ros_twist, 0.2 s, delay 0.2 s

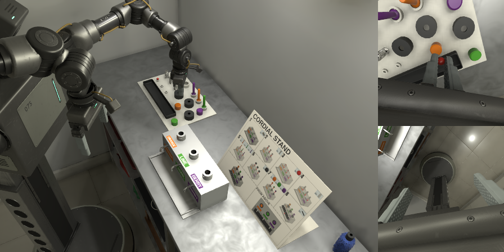R 380 -140 510, 0 0 -100, 0 -100 0, 110. L 453 516 126, 0 0 -100, 2 -100 0, 12. Base. Camera 752 -681 1171, -15 68 -72, 98 21 0

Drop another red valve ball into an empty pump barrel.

right_twist: {linear: {x: 0.000, y: 0.000, z: 0.000}, angular: {x: 0.00, y: 0.00, z: 0.00}}
right_gripper: {position: 0.110}
left_twist: {linear: {x: 0.122, y: -0.207, z: 0.040}, angular: {x: 0.02, y: 0.02, z: -0.26}}
left_gripper: {position: 0.000}
cmd_vel: {linear: {x: 0.000, y: 0.000}, angular: {z: 0.00}}
